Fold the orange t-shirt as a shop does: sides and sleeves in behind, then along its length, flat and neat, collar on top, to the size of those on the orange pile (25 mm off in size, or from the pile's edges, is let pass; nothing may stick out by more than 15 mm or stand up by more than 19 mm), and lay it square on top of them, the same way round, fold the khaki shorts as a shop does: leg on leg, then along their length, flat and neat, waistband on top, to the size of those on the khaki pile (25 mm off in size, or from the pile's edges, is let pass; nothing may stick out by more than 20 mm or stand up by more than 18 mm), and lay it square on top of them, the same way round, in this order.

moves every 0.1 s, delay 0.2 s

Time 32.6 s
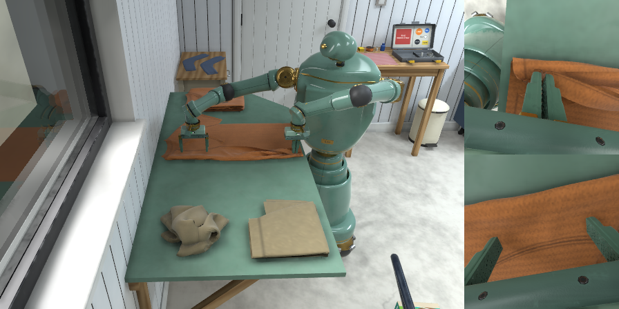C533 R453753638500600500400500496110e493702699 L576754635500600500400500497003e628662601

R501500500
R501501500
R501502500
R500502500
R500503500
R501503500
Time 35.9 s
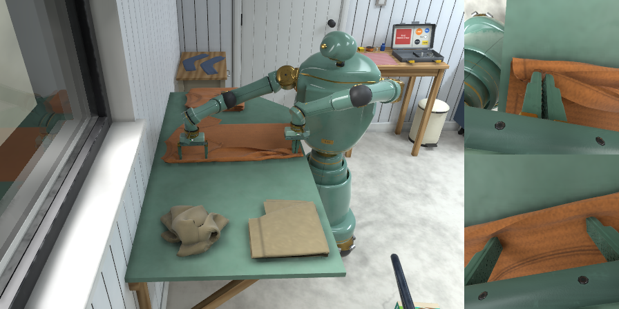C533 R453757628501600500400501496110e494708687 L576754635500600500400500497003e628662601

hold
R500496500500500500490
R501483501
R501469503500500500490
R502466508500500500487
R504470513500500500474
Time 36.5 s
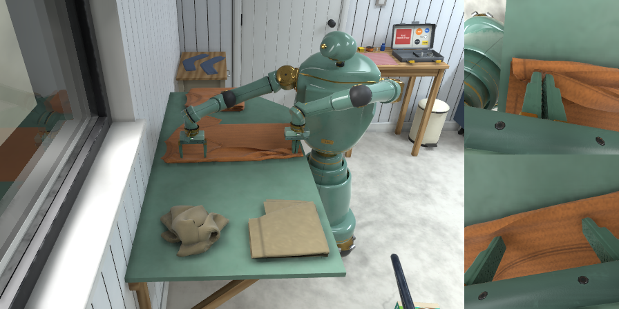C533 R453752627500600500400500496100e494707687 L576754635500600500400500497003e628662601

R506474521
R507476527500501499486
R508478532
R509480536500500499487
R510482535
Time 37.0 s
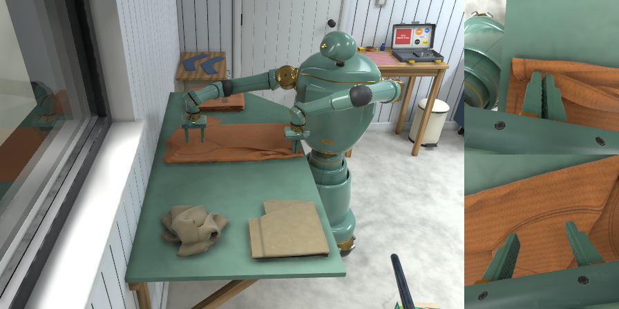C533 R455738636500600500400500497060e491696698 L576754635500600500400500497003e628662601

R510484532501500499487
R509488528
R506493523
R503496515
hold
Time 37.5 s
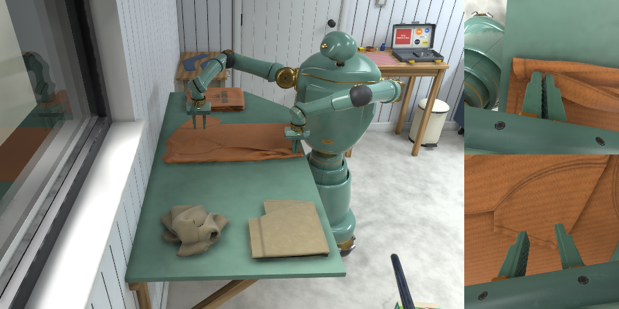C533 R460729654500600500400500497034e494665716 L576754635500600500400500497003e628662601

hold
R500500500500500500500
hold
hold
L500500499
L500500498 B498499500
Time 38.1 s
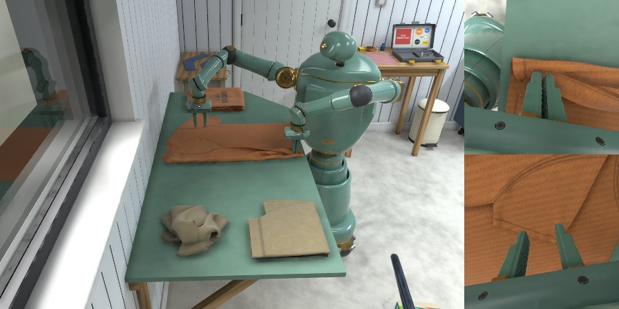C533 R460728657500600500400500497034e496661718 L576754635500600500400500497003e628662601

L501499497 B497499500
L501499497 B496499500
L501499495 B495498500
L500500493 B494498500
L500500493 B492497500
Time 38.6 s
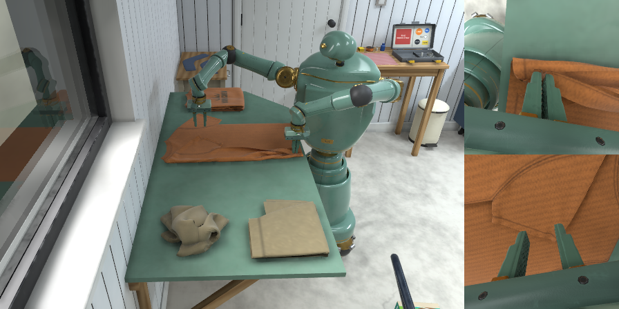C533 R460728658500600500400500497034e496661719 L576754635500600500400500497003e629662601

L501500492 B491497500
L500499491 B491497500
L500499489 B490496500
L500500488 B489496500
L500500488 B488496500
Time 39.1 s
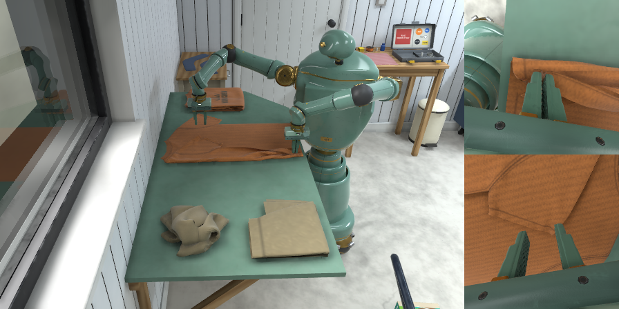C533 R460728662500600500400500497034e496661724 L576754636500600500400500497003e631663604

L501499487 B487495500
L501499486 B486495500
L500499486 B486495500
L500499485 B485495500
L501500484 B485495500
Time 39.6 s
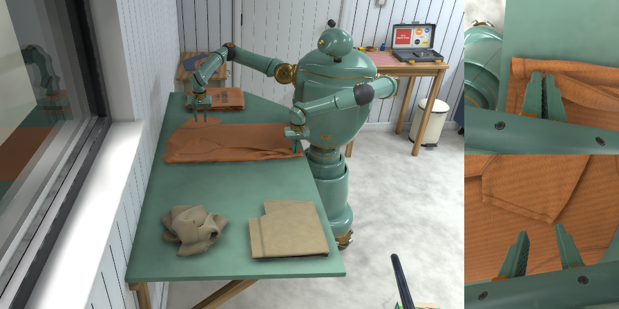C533 R460728670500600500400500497034e496661731 L576754636500600500400500497003e634664608

L501500485 B485494500
L500499484 B484494500
L500499484 B484495500
L501499484 B484495500
L501500483 B484494500
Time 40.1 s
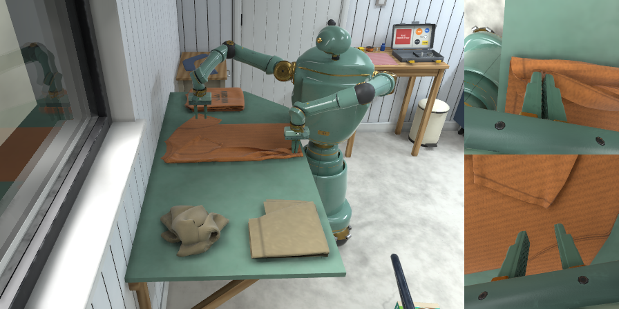C533 R460728679500600500400500497034e496661740 L576754636500600501400500497003e637665614

L500500484 B484494500
L500499485 B484494500
L501499485 B485495500
L500499484 B486495500
L500500485 B486495500
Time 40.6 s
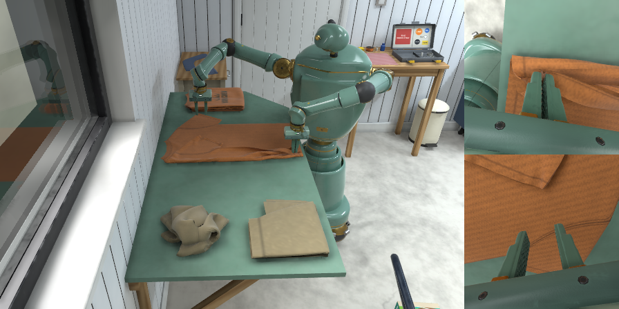C533 R460728688500600500400500497034e495661749 L576754636500600500400500497003e639667621

L500500486 B486495500
L501499487 B486495500
L501499488 B487495500
L500500488 B488496500
L500500488 B489496500
